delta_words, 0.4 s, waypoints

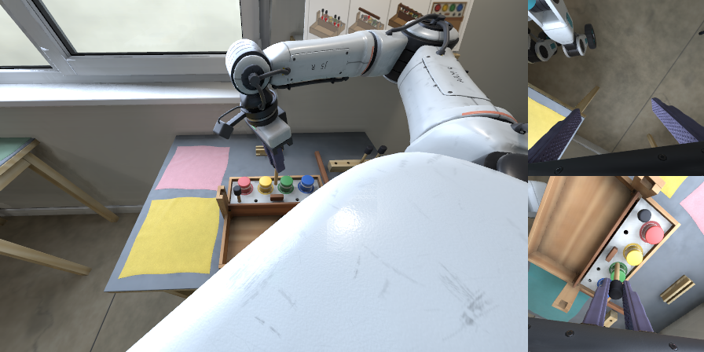R 36 351 338, 23 96 13, -49 0 87, 23. L -457 290 -124, 0 100 0, -74 0 -67, 128. Base. Head -42 50. Camera 553, 0 77 64, 100 0 0

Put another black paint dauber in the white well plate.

R left 57 down 9 near 20 cw 2 tipleft 1 close 4 L down 1 tipaway 0 B500500500
